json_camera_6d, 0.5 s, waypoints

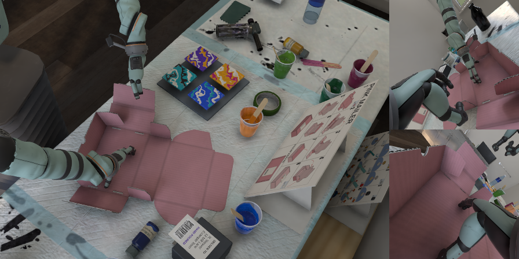R -232 125 1222, -4 57 82, 46 -72 52, 81, tips 13 -26 94, 17 103 95, 3 106 93. L -173 -111 1200, 0 69 72, -15 -71 68, 22, tips 14 -16 91, 14 -63 92, 5 -36 62. Base. Camera 1089, 5 -57 -82
{"right": {"position": [-0.232, 0.125, 1.222], "rotation": [-0.888, -0.396, 0.232, 0.458, -0.722, 0.519], "gripper": 0.081, "thumb": [0.013, -0.026, 0.094], "index": [0.017, 0.103, 0.095], "middle": [0.003, 0.106, 0.093]}, "left": {"position": [-0.173, -0.111, 1.200], "rotation": [-0.988, 0.111, -0.104, -0.152, -0.713, 0.685], "gripper": 0.022, "thumb": [0.014, -0.016, 0.091], "index": [0.014, -0.063, 0.092], "middle": [0.005, -0.036, 0.062]}, "base": [0.000, 0.000, 0.000]}

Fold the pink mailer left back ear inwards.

{"right": {"position": [-0.234, 0.131, 1.231], "rotation": [-0.890, -0.398, 0.224, 0.453, -0.710, 0.539], "gripper": 0.081, "thumb": [0.012, -0.020, 0.098], "index": [0.017, 0.100, 0.096], "middle": [0.003, 0.104, 0.096]}, "left": {"position": [-0.122, -0.076, 1.195], "rotation": [-0.996, -0.052, 0.066, 0.078, -0.871, 0.485], "gripper": 0.016, "thumb": [0.014, -0.020, 0.091], "index": [0.015, -0.057, 0.092], "middle": [0.005, -0.036, 0.062]}, "base": [0.000, 0.000, 0.000]}
